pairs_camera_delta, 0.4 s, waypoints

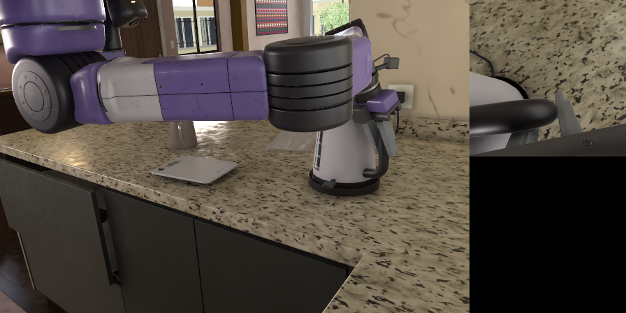R 340 -18 839, 46 77 44, 53 16 -83, 24. Camera 394, -7 -95 -32

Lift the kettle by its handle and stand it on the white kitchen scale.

position x=-6 y=-36 z=-9 rotation rx=+0.8 ry=-0.7 rz=+0.3 grip=-24
